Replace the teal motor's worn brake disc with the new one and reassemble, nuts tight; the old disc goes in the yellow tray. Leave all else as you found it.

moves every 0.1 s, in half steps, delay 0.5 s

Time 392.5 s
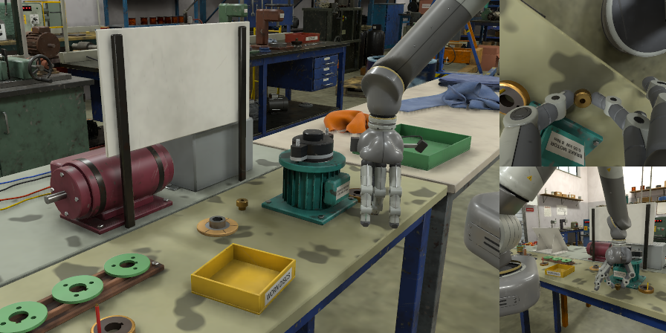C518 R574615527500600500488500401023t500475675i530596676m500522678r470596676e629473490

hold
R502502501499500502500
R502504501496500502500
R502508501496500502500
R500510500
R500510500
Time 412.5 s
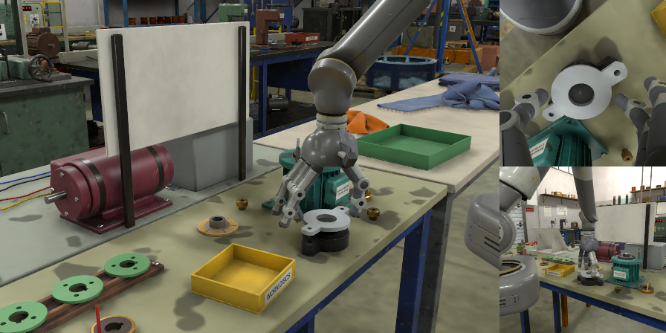C518 R542604498500600500402500478103t500435676i530603673m500561678r470602672e609466476

R500498500t500501499i500503497m500496500r500505496
R500484503502500501500t500509500m500488500
R501466506505500504500t500512500
R502448514510500510500m500488500r500501499
R502438527517500518500m500488500
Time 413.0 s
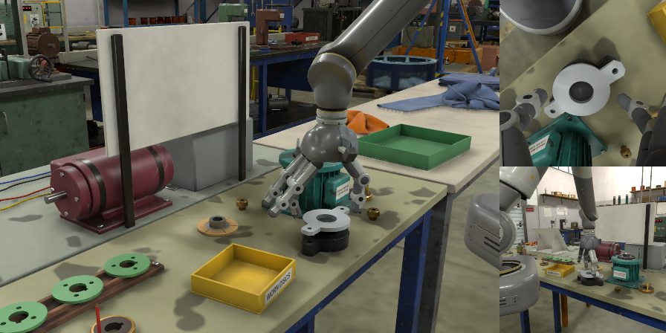C518 R541604498500600500402500478107t500434676i530621660m500564678r470622659e609466476

R502436537523500522500t500505500m500488500
R502440544525500524500t500505500m500488500
R499440557520500520500t500507500m500488500
R499438572513500512500t500511500m500495500
R496438582t500511500m500495500
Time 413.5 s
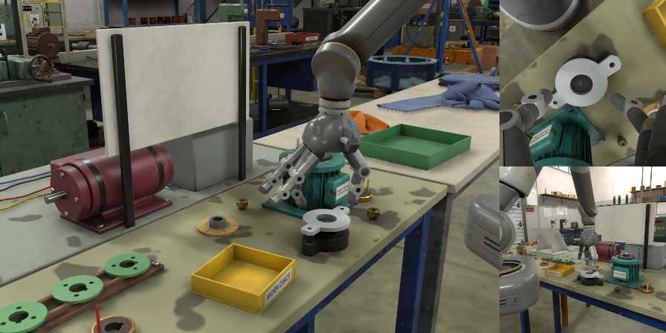C518 R541595501494600506403495478084t500444676i530621660m500551678r470624657e616460467

R495442586500500500500t500512500m500496500
R494454588490500490500t500501499m500498499
R494464588480500480500t500508498i500502498m500485497r500497503
R491480586475500476500t500504500i500504497m500499500r500501500
R491496578478500476500t500508499i500503497m500491498r500498501
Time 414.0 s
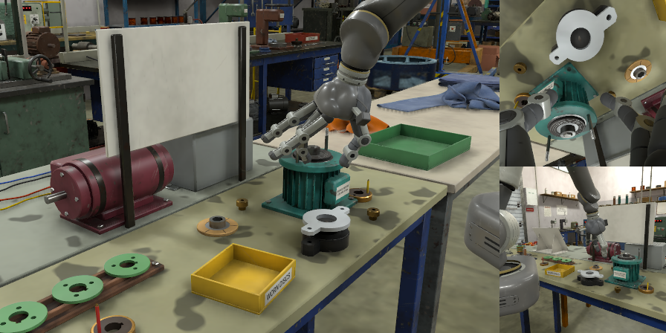C518 R541577517478595523404483476061t500452676i530621660m500537678r470625657e623455456

R493522560483500480500t500518496i500499500m500480493r500496504
R494548541488502486500t500502500i500502498m500505501r500501499
R499558522493502492500
R500558507r500504496
R500548500
